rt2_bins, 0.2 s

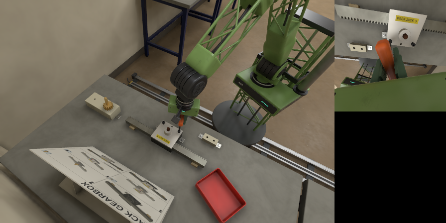R 811 71 130, 0 1 -100, 74 -68 0, 17. Base. Camera 1104 368 763, -35 -48 -81, -84 55 4

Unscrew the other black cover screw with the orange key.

0 128 128 128 128 128 173 255 128 128 128
